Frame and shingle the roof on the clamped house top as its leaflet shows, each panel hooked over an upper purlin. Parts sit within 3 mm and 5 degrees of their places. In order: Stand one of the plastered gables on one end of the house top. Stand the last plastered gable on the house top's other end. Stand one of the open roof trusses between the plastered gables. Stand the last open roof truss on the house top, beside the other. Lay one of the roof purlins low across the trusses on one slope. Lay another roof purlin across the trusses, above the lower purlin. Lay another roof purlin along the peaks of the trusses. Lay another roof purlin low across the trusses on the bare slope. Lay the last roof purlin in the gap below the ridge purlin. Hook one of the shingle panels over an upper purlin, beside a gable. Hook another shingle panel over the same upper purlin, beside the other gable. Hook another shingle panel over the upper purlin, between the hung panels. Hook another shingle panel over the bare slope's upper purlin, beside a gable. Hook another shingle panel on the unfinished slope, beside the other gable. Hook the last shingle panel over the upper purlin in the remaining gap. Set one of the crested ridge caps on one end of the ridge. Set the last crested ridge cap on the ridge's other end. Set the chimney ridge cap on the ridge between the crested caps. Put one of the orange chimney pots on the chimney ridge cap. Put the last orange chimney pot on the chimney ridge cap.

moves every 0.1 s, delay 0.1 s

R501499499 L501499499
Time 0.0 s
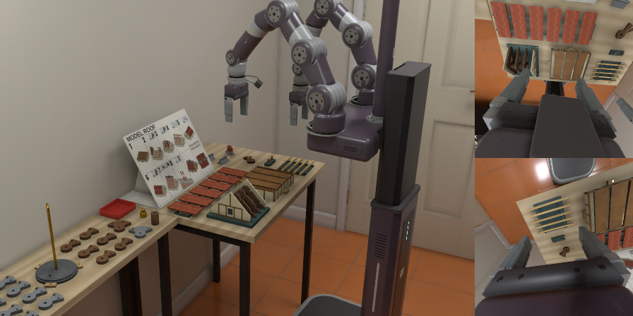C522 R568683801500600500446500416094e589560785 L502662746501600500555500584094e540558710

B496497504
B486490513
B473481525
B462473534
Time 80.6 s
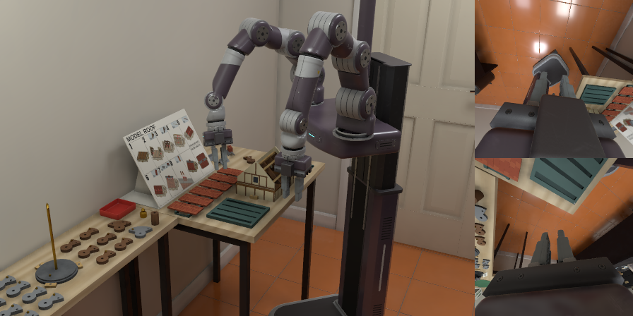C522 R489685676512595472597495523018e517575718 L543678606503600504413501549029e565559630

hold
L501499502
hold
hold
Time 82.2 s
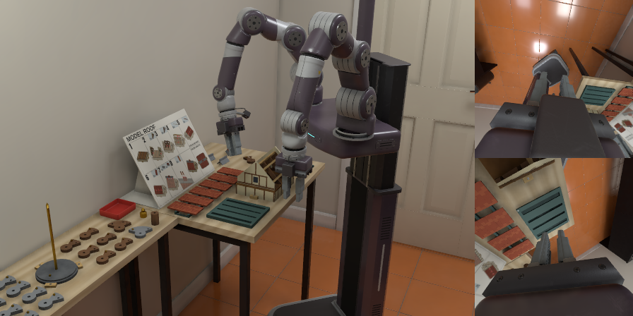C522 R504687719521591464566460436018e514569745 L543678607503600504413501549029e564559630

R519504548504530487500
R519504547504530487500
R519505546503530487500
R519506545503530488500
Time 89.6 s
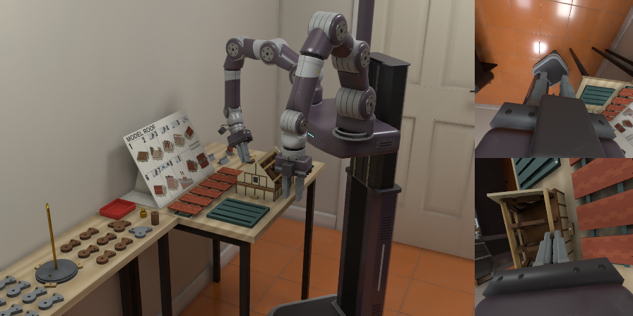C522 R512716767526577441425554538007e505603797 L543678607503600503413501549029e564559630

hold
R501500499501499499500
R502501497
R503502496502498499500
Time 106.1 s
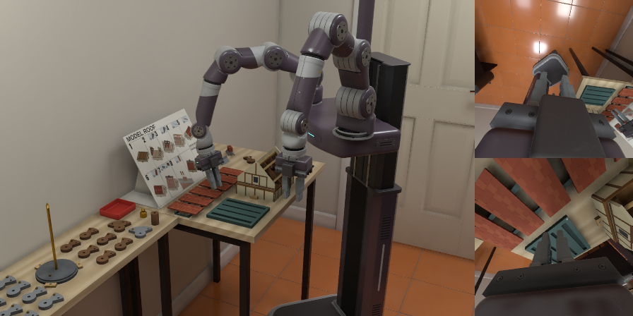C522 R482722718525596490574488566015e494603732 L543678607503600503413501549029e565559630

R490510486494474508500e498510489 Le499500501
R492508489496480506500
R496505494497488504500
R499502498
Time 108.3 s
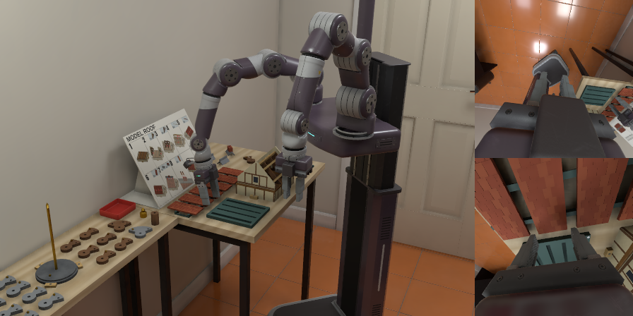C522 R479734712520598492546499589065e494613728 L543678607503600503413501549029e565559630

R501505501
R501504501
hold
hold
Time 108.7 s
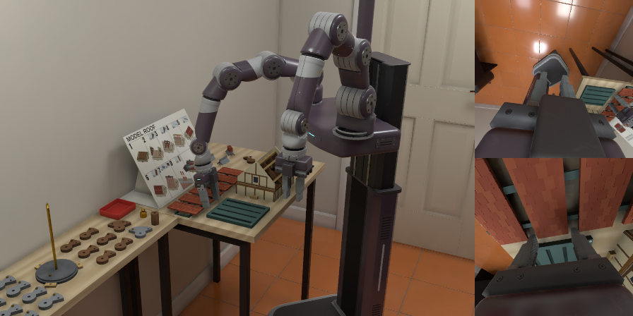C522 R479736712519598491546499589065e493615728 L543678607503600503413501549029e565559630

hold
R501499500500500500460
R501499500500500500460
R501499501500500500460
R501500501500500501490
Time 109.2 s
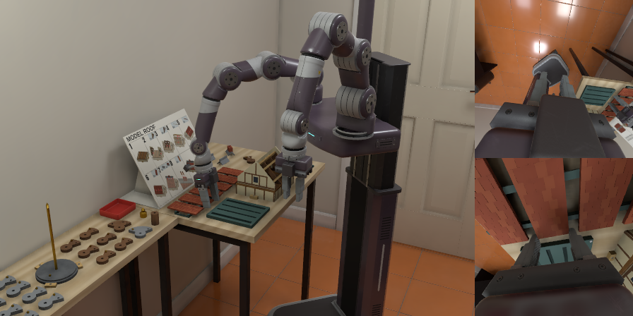C522 R479736712519598492546499589057e493615728 L543678607503600503413501549029e565559630

R500499501500500501490
R500495501500500500490
R501491502500501499500
R502483504501507499500 L501499501
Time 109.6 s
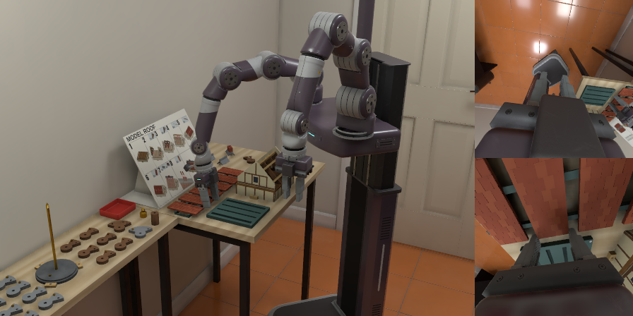C522 R479735712519598492546499589057e494614728 L543678607503600503413501549029e565559630

R503478508504514498500
R505479514506522496500
R507483517508528494500
R508487519509531493500
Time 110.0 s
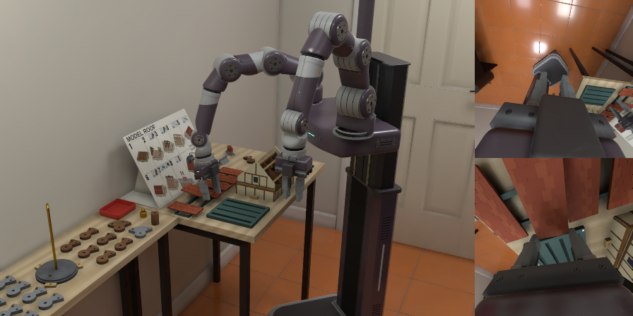C522 R480727716521598493566492575057e494606731 L543678607503600503413501549029e565559630

R508490519510531493500
R507492519510531493500
R508493519510531493500
R508494519510530493500
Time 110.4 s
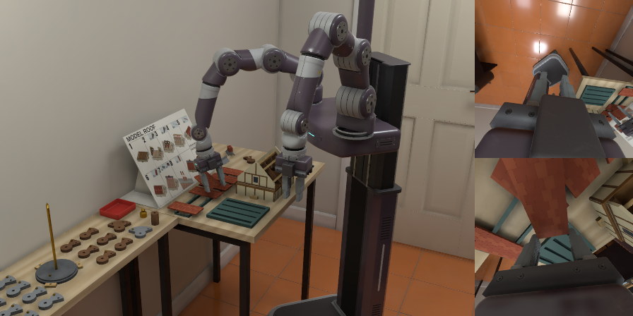C522 R483723724527596495590476536057e493603735 L543678607503600503413501549029e565559630

R508495519510530493500
R508495519510531493500
R508496519511531493500
R507496519511531493500
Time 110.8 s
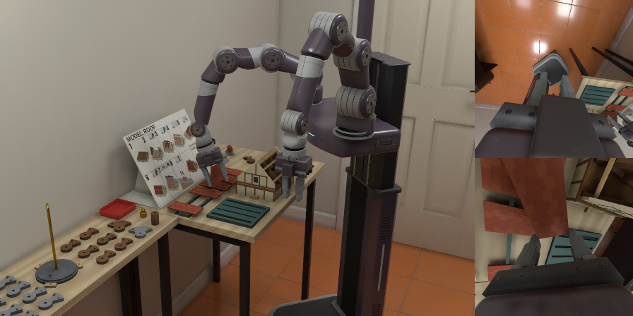C522 R486721732535594495593465490057e492602741 L543678607503600503413501549029e565559630

R508496518511530493500
R508496518511530493500
R508497518511530493500
R507497517511530493500
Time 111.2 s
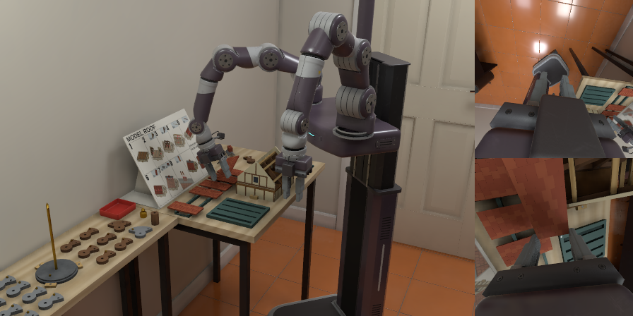C522 R489719739541591493575462445057e491603748 L543678607503600503413501549029e565559630

R507497516511530492500
R507497516511531492500
R508498516511530493500
R508498515512530493500
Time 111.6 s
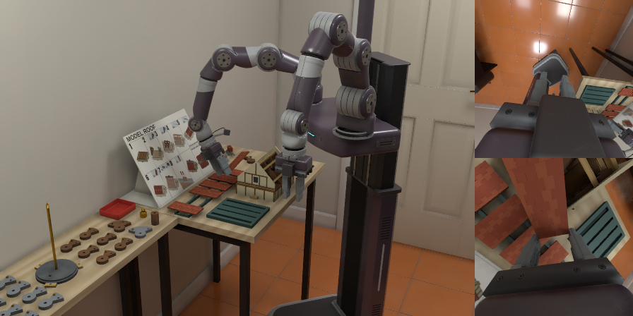C522 R492719746547588488539467414057e490604755 L543678607503600503413501549029e565559630

R508499514512530493500
R508500514511530493500
R509501513511530492500
R510503512511529492500
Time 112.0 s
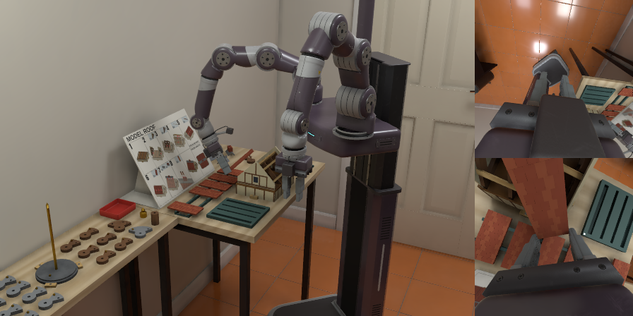C522 R495719752549585481495482402057e491605762 L543678607503600503413501549029e565559630

R510505510511527493500
R510507507509523495500
R509506504507516497500
R505503502504508499500
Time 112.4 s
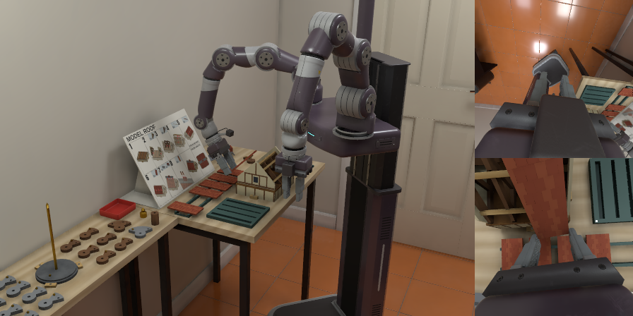C522 R499721755549584475458498409057e491607767 L543678607503600503413501549029e565559630

hold
hold
R501499500
R502500499
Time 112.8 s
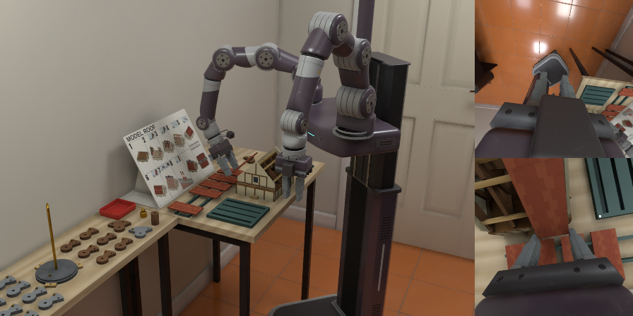C522 R499722756548584475454500411057e491607768 L543678607503600503413501549029e565559630

R504502499
R505503498500500501500
R505503498
R505502498501500501500
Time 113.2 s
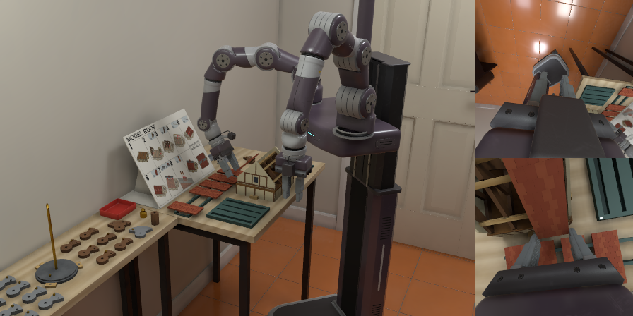C522 R501723755548584475455500411057e491607767 L543678607503600503413501549029e565559630

R505503498
R504503498
R505503498500500501500
R504503498
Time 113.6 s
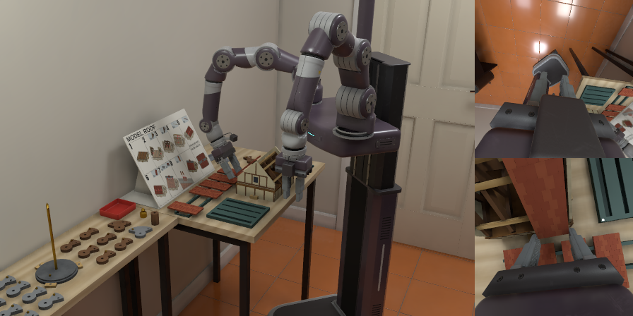C522 R502724754547585476455500411057e491608766 L543678607503600503413501549029e565559630

R504503498501500501500
R504503498501500501500
R503502497
R502502498
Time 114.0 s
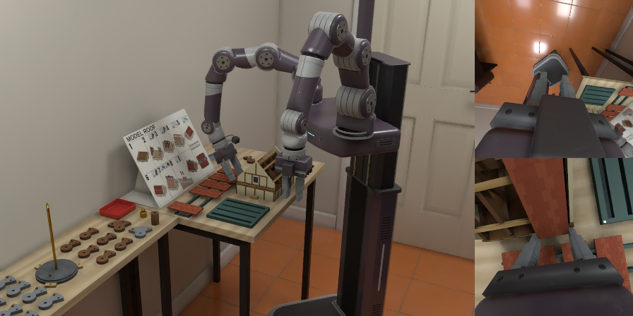C522 R503726753546586477455500411057e491609765 L543678607503600503413501549029e565559630

R502502498
R502501499500500501500
R502501500
hold
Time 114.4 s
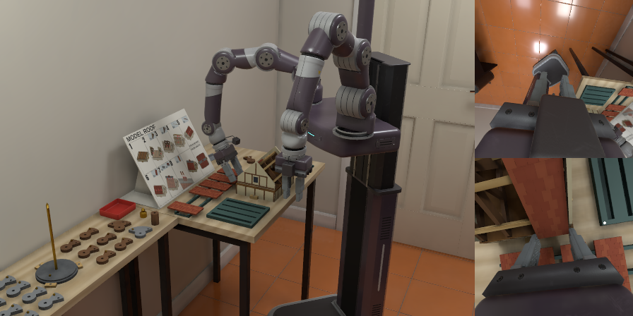C522 R504727752546586477455500411057e491609765 L543678607503600503413501549029e565559630

R501502500501500502500
hold
hold
hold
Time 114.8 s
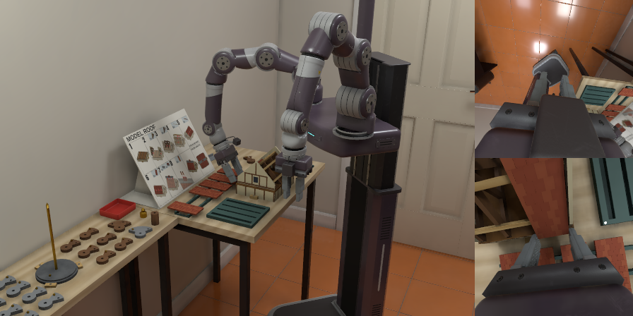C522 R504727752545586477455500411057e491609765 L543678607503600503413501549029e565559630

R501500500500500500510
R501500500500500500509
R501499501500500501500
hold
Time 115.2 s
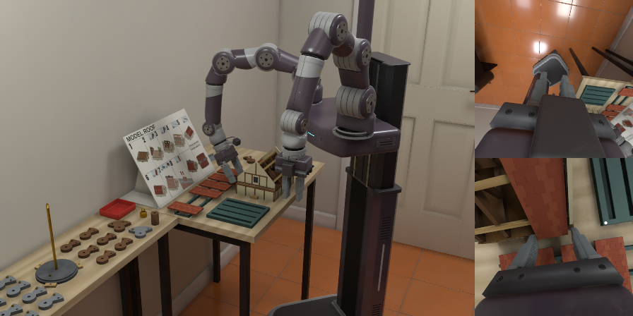C522 R504727753545586477455500411066e491609765 L543678607503600503413501549029e565559630

R500499500
hold
R498497501500499500500
R493493503499498501500
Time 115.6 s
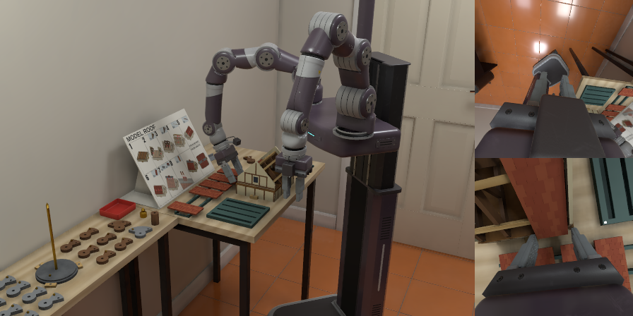C522 R503727753545587478455500411066e491609765 L543678607503600503413501549029e565559630

R487489502497493502500
R483487498494485504500
R482488493492477506500
R483491488491473507500
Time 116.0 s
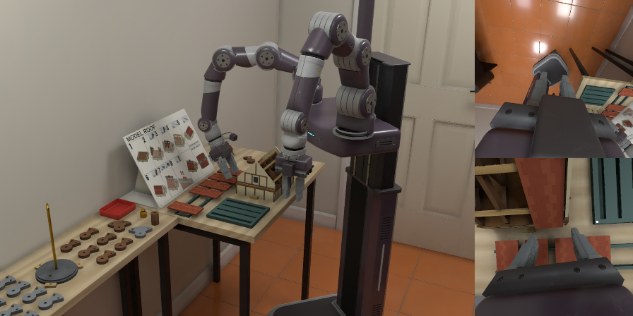C522 R497722752544587480474491404066e491605763 L543678607503600503413501549029e565559630

R486494485490471507500
R488496483489470507500
R489497483489471507500
R490498482490471507500
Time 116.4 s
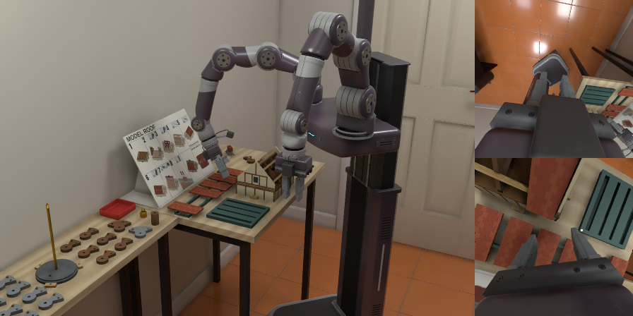C522 R491721745543589485517475405066e490604755 L543678607503600503413501549029e565559630

R491498481490471507500
R491499479490470507500
R491499479490470507500
R491500479490471507500
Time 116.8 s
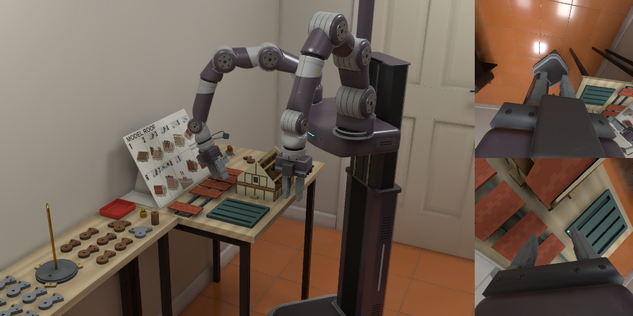C522 R487721737540591490558467426066e491604746 L543678607503600503413501549029e565559630

R492500478489471507500
R492500478490471506500
R491500478490470506500
R492501478490470506500
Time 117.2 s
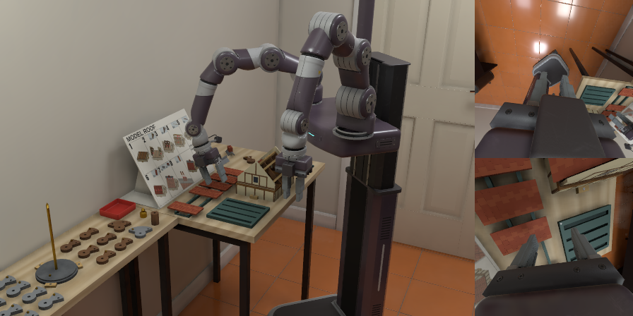C522 R483721727535593493586464463066e492605739 L543678607503600503413501549029e565559630

R492501477490470506500
R491501477491471506500
R491502477491471507500
R491502477490470507500
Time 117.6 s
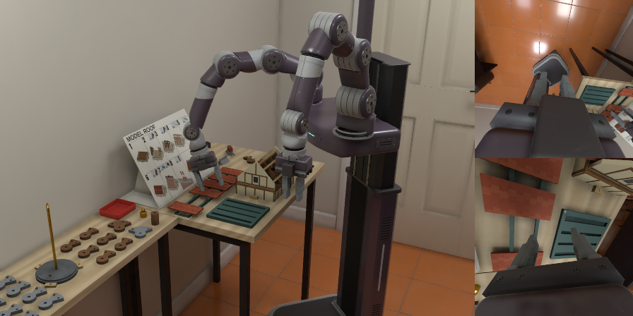C522 R479722717530595494595470507066e493606732 L543678607503600503413501549029e565559630

R492502477490470506500
R491503477491470506500
R491504477491470506500
R492504477491470506500
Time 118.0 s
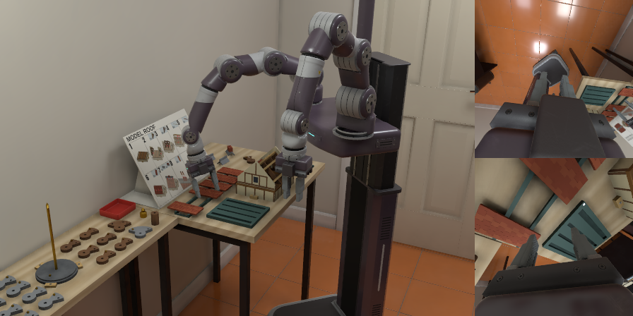C522 R475724707525597494584481551066e495609726 L543678607503600503413501549029e565559630

R492506477491470507500
R492507477492470507500
R493509480493473506500e500511488 Le499501501
R495508485494479504500
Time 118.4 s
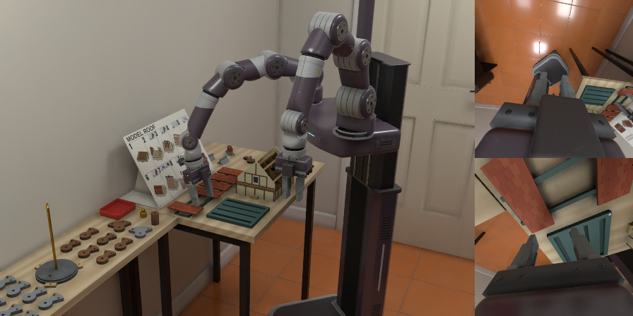C522 R471727698520598492555495583066e496614720 L543678606503600503413501549029e565559630

R497506491496487503500
R499502497498494502500
hold
R501499501
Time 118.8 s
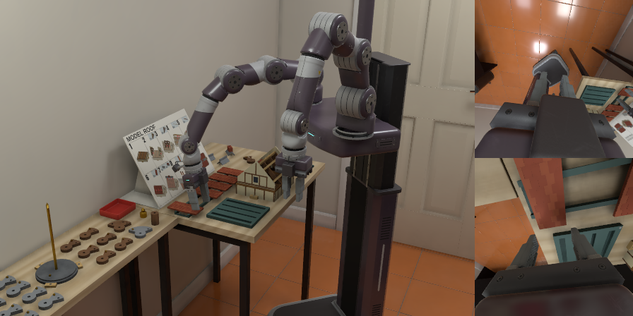C522 R471729695519598492544499590066e496616719 L543678607503600503413501549029e565559630

hold
R500504501
R500512501500501500500
R500516501
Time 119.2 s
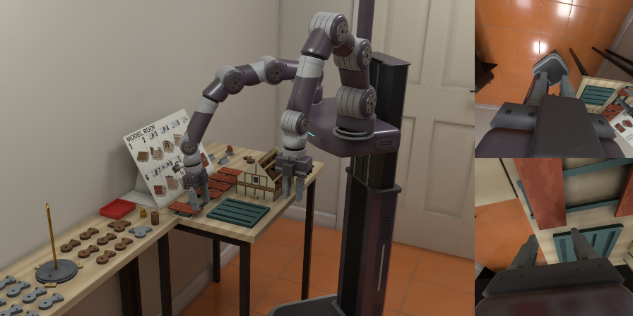C522 R470731695519598491545499589066e496618719 L543678606503600503413501549029e565559630

R500512501
R500507501
R501505501
R501503501
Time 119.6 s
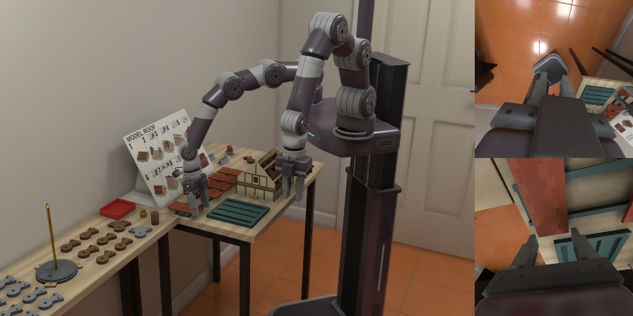C522 R470735695519598491545499589066e496623719 L543678607503600503413501549029e565559630

R501501501
hold
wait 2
R500499501499500500460
R500499501499500500460
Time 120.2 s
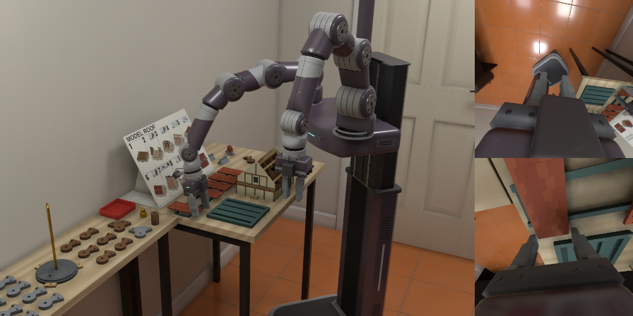C522 R470736695519598491545500589061e496623719 L543678606503600503413501549029e565559630

R501499501500500500460
R501499501500500500490
R501497501500500500490
R501494501500500500490
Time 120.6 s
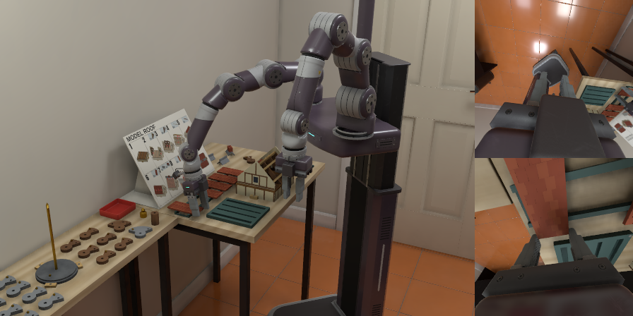C522 R470735695519598491545500589057e496623719 L543678607503600503413501549029e565559630

R502488504501503499500
R504481510503509498500
R507477520505517497500
R511478529507524495500
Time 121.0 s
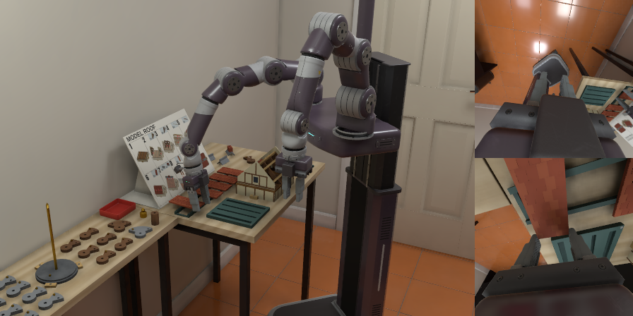C522 R472729699520598492556495582057e495615721 L543678606503600504413501549029e565559630

R513481534509529493500
R514485536510530492500
R515489537511531492500
R516492537511531492500
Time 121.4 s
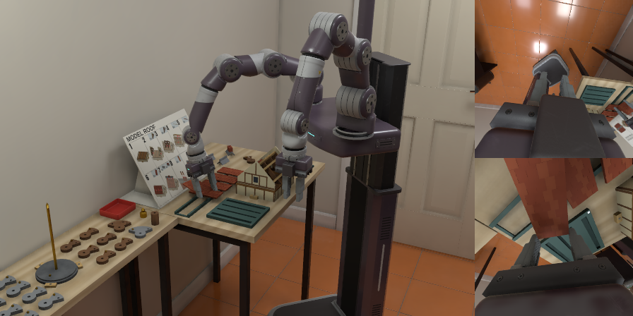C522 R477722713526596495584480550057e493606729 L543678607503600503413501549029e565559630

R516494537511531492500
R516495537511531492500
R517495537511531492500
R517496536511531492500
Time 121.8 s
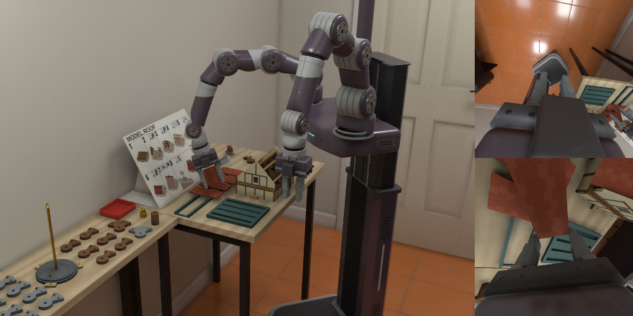C522 R483720728535594496594466505057e492603738 L543678607503600503413501549029e565559630

R517496536512531492500
R517496535512530493500
R517497535512530493500
R518498534512531492500
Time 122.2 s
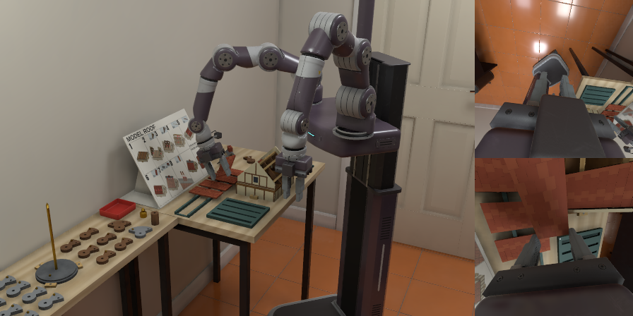C522 R490719742542591494582460459057e491602749 L543678607503600503413501549029e565559630

R517498534512531492500
R517498533512530493500
R517498532513530493500
R517499531513530493500
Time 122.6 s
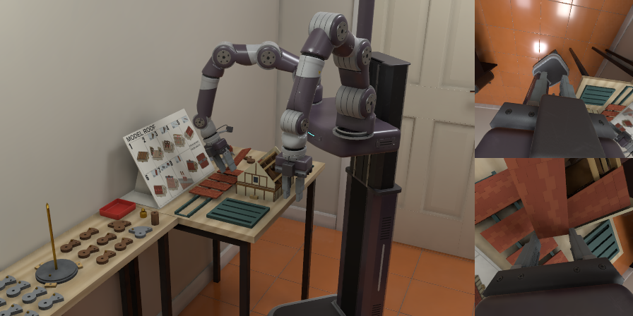C522 R497718756547587489551463422057e491602761 L543678607503600503413501549029e565559630

R517500531513530492500
R518500530513530492500
R518501528513530493500
R517502527513530493500
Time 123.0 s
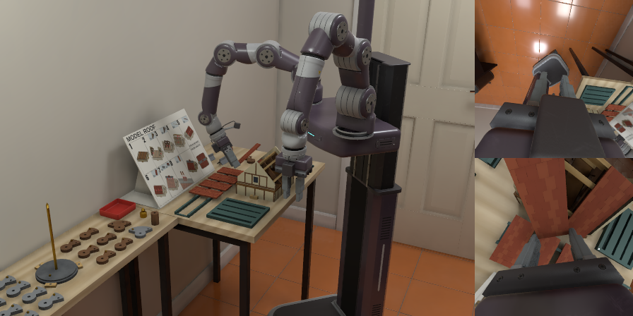C522 R503719768550585483508476403057e493603774 L543678607503600503413501549029e565559630

R518504526513530493500
R519506524512530493500
R519507520511527494500
R517507514509521495500
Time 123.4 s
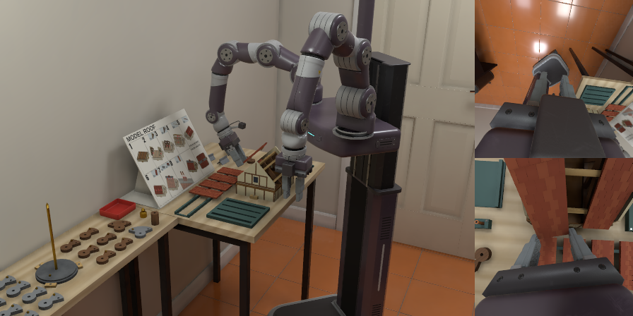C522 R511721778550583476465494406057e498606786 L543678607503600503413501549029e565559630

R512505508506512497500
R505502503503505499500
hold
hold
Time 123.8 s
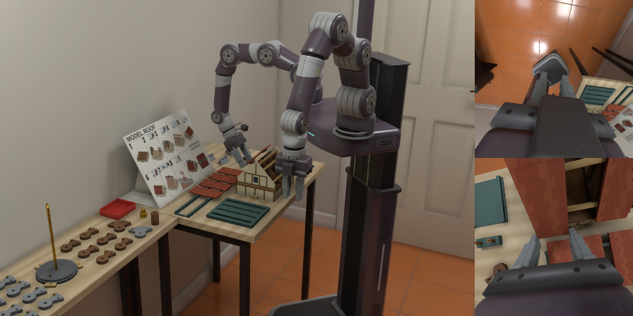C522 R513723780550583475455500411057e499607789 L543678607503600503413501549029e565559630

hold
R502501500
R503502499499500500500
R504503499
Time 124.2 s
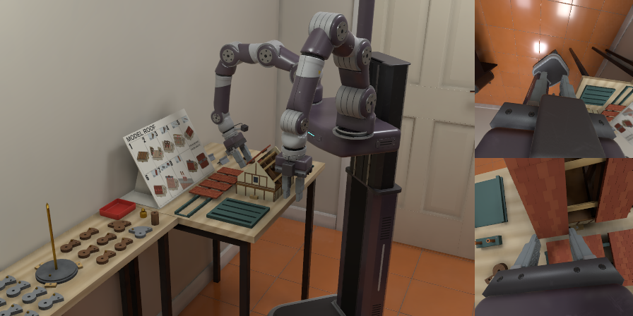C522 R514723780550583475455500411057e499608789 L543678607503600503413501549029e565559630

R505504498498500500500
R505504498
R505504498
R504503498499501501500
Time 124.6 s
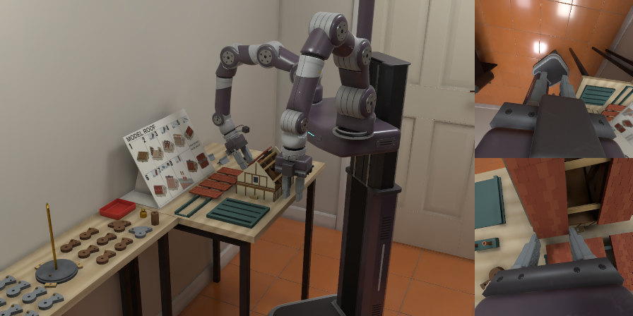C522 R515725779550583473455498411057e499610790 L543678607503600503413501549029e565559630

R504503498
R505503499500500501500
R505502500
R504502500501500501500
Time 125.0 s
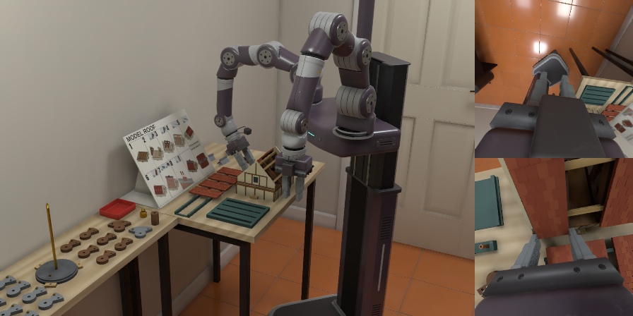C522 R517727779549583472454497411057e499610790 L543678607503600503413501549029e565559630

R503502500
hold
R502501499
R501501499500500501500
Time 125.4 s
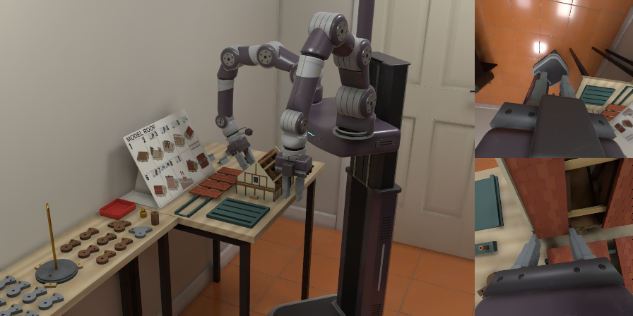C522 R517727779548583473454498411057e499611790 L543678607503600503413501549029e565559630

R501502500
hold
hold
R501499500500500500500
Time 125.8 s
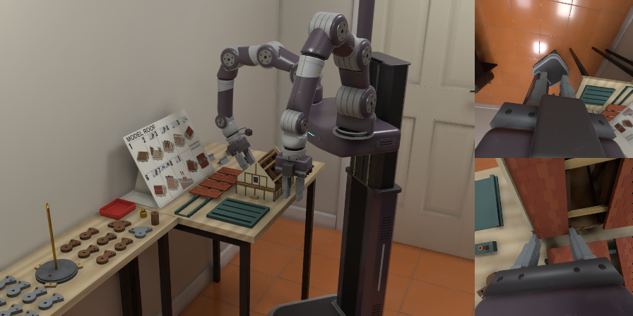C522 R517728779548583473454498411057e499611790 L543678607503600503413501549029e565559630

hold
hold
hold
hold
R501500500500500500510
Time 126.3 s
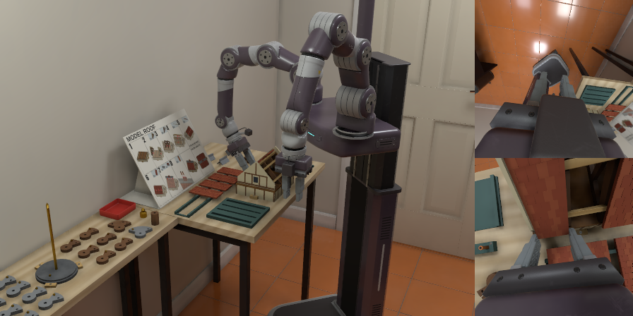C522 R517727779549583473454498411057e499611790 L543678607503600503413501549029e565559630

R501500500500500500509
hold
hold
R501499500500500501500
R501500499
